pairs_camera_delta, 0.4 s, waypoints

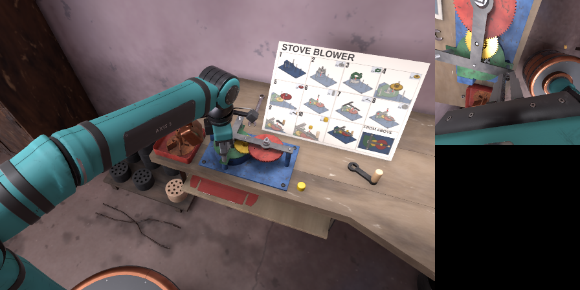R 17 5 856, 7 63 77, 13 76 -63, 12. Camera 1583, -7 -63 -77

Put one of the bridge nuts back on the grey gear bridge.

position x=+0 y=+7 z=+7 grip=-12
